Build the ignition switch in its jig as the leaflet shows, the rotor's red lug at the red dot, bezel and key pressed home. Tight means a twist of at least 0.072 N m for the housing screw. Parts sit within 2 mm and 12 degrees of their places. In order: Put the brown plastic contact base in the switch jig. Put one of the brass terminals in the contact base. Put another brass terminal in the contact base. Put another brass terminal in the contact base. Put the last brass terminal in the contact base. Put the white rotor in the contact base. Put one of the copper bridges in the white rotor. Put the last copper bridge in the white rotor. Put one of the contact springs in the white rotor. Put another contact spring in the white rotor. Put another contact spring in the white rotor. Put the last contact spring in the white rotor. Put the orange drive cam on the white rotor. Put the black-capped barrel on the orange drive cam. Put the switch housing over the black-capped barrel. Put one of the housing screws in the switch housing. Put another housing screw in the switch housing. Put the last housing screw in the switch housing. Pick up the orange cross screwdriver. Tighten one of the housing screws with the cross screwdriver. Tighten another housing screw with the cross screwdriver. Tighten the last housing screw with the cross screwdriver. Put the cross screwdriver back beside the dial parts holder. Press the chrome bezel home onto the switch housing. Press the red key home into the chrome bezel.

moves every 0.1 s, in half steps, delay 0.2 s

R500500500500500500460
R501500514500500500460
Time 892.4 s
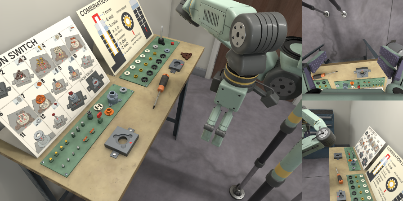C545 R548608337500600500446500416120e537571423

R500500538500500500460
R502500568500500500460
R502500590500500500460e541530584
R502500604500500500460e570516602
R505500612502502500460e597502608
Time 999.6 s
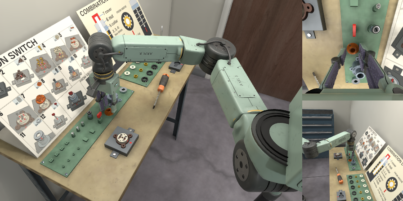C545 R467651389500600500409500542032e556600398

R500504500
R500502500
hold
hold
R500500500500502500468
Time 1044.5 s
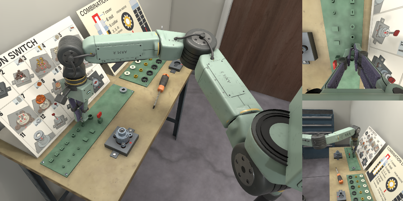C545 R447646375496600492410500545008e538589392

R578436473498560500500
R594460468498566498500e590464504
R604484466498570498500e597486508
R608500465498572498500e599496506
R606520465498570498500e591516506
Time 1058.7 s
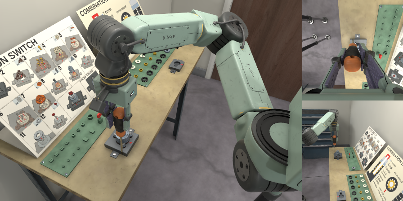C545 R483616343500600500410500543031e556577393

hold
hold
R500486502
R500464502
R500450504500474500500
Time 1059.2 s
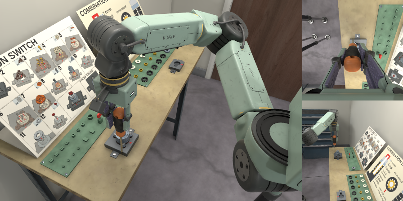C545 R483617343500600500410500543030e556577393

R500456504500430500500e492496497
R500468506500396498500e496496498
R500476508500386498500e500494498
R501482512500382500500e506496500
R501492518500382500500e512496499
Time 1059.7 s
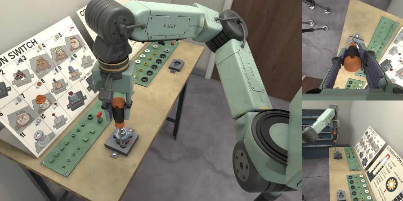C545 R483607345500600500400500503030e554575392

R501502520502384500500e512500501
R501514518502390500500e510506503
R499516512500416500500e510504503
R500510506500456500500e506502502
Re502498500
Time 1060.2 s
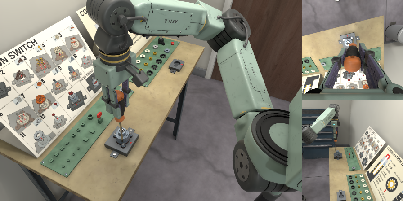C545 R484606349500600500446500416030e557575392

hold
hold
R500506500
R500516500
R500520502500522500500
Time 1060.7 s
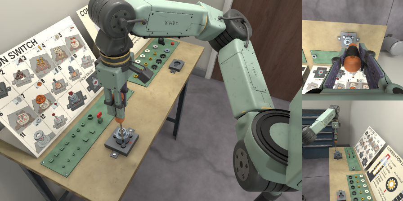C545 R484607349500600500463500407030e558575392

R500516504498558500500
R500508502498586500500
R500504498500594500500
R500506498500596500500
R500504498500598500500
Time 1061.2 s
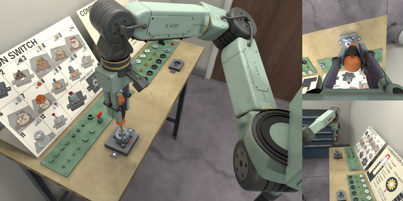C545 R484611350500600500433500426030e560573392

R502504502498598502500
R500504498500598502500
R500506498500600502500e515468479
R498506500500598500500e505486490
R500504500500598502500e504500500
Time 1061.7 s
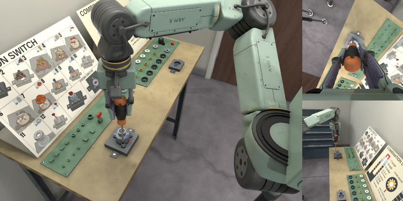C545 R484611350500600500400500503030e566561386

R500506500500598502500e500504502
R500506500500596502500e500504502
R496504500500600500500e500502502
R496504502500598500500e498502502
R498504502500598500500e500502502
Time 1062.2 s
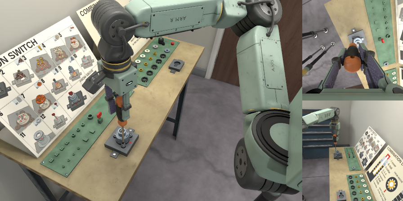C545 R484611349500600500438500578030e567559384

R500506500502596502500e504500500
R500506500502596502500e502500500
R498504500502598500500e500502502
R498504504500598500500e498502502
R500506504500600500500e500502500
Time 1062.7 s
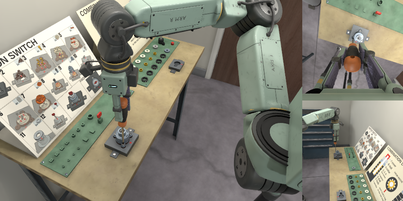C545 R484611349500600500520500598030e567559384

R500506502502600500500e500502500
R500506500502598500500e498500500
R498504502502598498500e496500500
R498504504500596498500e498500500
R502506500502596500500e498502500
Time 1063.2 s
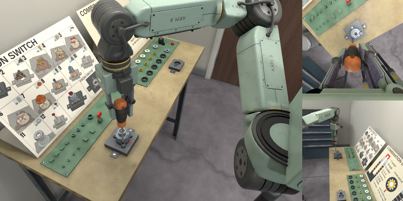C545 R484611349499600499588501547030e567559385

R502506500502598500500e500500500
R500504504500586498500e496504502
R500504502500554498500
hold
hold
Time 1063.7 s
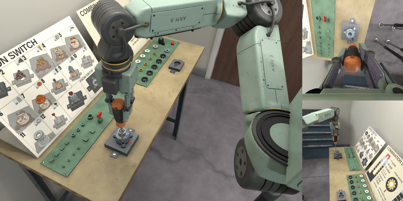C545 R483611349499600500594501466030e567559385

hold
R500498502500494498500e491516511
R500492502500482498500e483534521
R500490500500448498500e472556532
R500494500500412500500e470564534
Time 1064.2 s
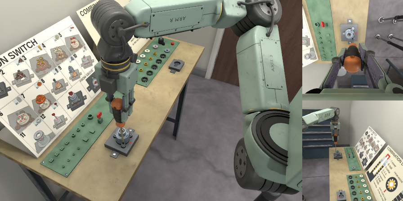C545 R483611349499600500591501459030e566560385

R500500500500388500500e476554526
R500500502500380500500
R502500498502378500500e477542515
R502500500500378500500e488520507
R500500500500376500500e494508502
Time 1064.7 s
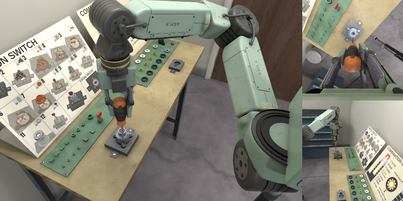C545 R483610350500600500594500533030e560574392

R500498500500378500500e498502500
R500500500500376500500e500496498
R502500498502376500500e506488496
R500500500500378500500e502498500
R500498500500376500500e502500500
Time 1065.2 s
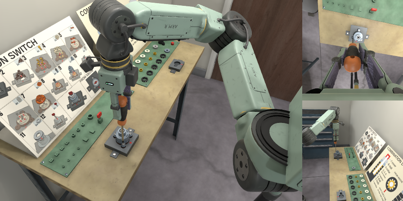C545 R484610349500600500515500599030e558576393

R500500502500376500500e502500500
R500500502500374500500e502500500
R500500502500376500500e498504502
R500500502500378500500e500500500
R500500500500378500500e500500500
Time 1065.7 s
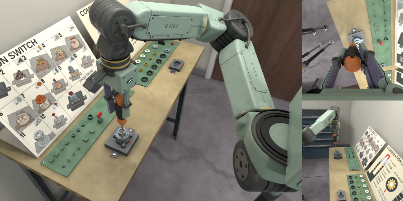C545 R484610349500600500419500558030e559576393

R500500500500376500500e498502500
R498498500500376500500e500498500
R500498498502376500500e500494498
R500500498502376500500e498502500
R500502500500386500500e502500500
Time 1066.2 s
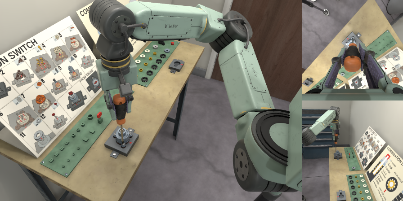C545 R484610350500600500411500455030e558576393

R500508500500424500500
R500512500500478500500
R500512500500544500500e516478493
R500506502498594500500e521466489
R500506502498620500500
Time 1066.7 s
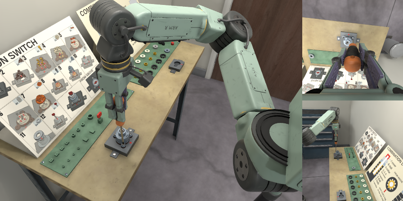C545 R484611350500600501466500406030e558577393

R500506498500624500500e517468487
R500506498500630500500e513476489
R500506498500628500500e506492496
R500506498500626502500e502506502
R500506498500626502500e500508504
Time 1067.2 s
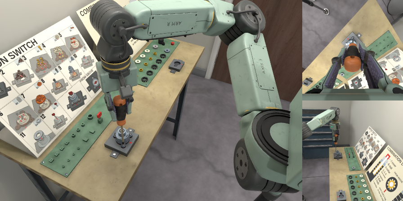C545 R484611350500600500403500475030e563568389

R500506500500630502500e504500500
R500506500500628502500e504498500
R496506500500626500500e500506504
R496506500500626500500e498506504
R498506502500626500500e500508504
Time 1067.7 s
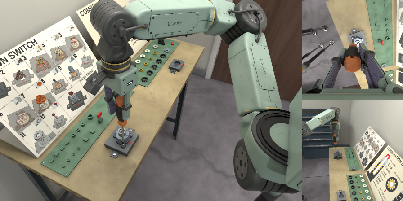C545 R484611349500600500435500576030e563568389

R500506500502628502500e506502502
R500506500502626502500e504502502
R498506500502630500500e502500502
R498506502500626500500e500504502
R500506502500626500500e502500500
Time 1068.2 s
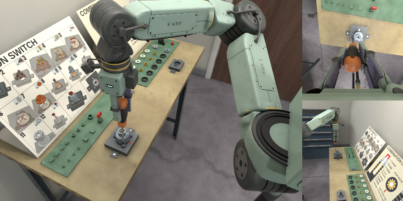C545 R484611349500600500539500592030e563568390

R500506504500630500500e502502502
R502506502500630500500e502500500
R498506502500628498500e498502500
R498506500502618498500e503484492
R498506498502578498500
